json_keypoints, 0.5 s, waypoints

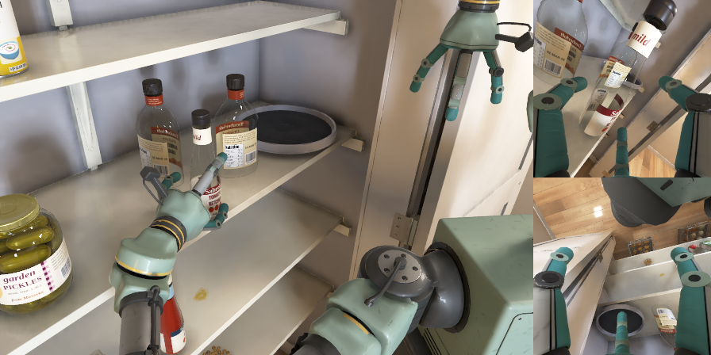R 313 32 261, 0 0 -100, 0 100 0, 142, tips 0 -82 147, 71 41 147, -71 41 147. L 315 484 99, 93 -36 0, -18 -46 87, 111, tips 0 65 147, 54 -31 147, -54 -31 147. Camera -354 451 509, 85 -10 -51, -11 -99 2
{"right": {"points": [313.2, 32.4, 381.2, 313.0, -48.9, 261.3, 313.0, 113.2, 261.0], "thumb": [0.0, -81.8, 146.7], "index": [70.7, 40.8, 146.7], "middle": [-70.7, 40.8, 146.7]}, "left": {"points": [203.3, 527.4, 98.4, 303.4, 454.0, 155.5, 327.2, 514.7, 42.3], "thumb": [0.0, 65.2, 147.2], "index": [54.1, -31.3, 147.2], "middle": [-54.0, -31.3, 147.1]}}

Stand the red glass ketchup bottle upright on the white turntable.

{"right": {"points": [312.6, 32.1, 381.4, 312.5, -49.1, 261.4, 312.5, 113.0, 261.3]}, "left": {"points": [234.4, 519.3, 98.7, 335.3, 448.0, 151.8, 357.4, 504.4, 46.4], "thumb": [0.0, 60.1, 146.5], "index": [51.9, -29.9, 146.6], "middle": [-51.9, -29.8, 146.7]}}
